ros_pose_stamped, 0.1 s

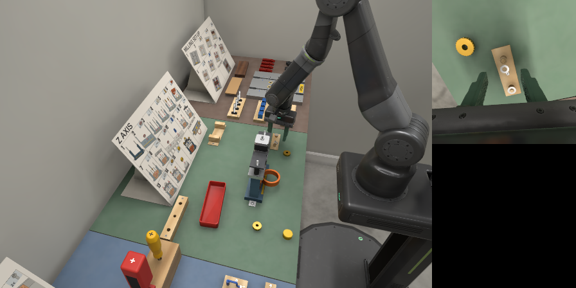R 404 -188 45, 0 0 -100, 98 -17 0, 50. Base. Camera 388 728 811, 21 -71 -67, -96 -27 -2
pose: {position: {x: 0.4037, y: -0.1880, z: 0.0454}, orientation: {x: -0.766, y: -0.642, z: -0.001, w: 0.001}}
gripper: {position: 0.0499}
base: {forward: 0.0000, left: 0.0000, turn_left: 0.000}

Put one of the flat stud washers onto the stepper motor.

pose: {position: {x: 0.4036, y: -0.1875, z: 0.0369}, orientation: {x: -0.766, y: -0.642, z: -0.001, w: -0.003}}
gripper: {position: 0.0259}
base: {forward: 0.0001, left: 0.0001, turn_left: 0.000}
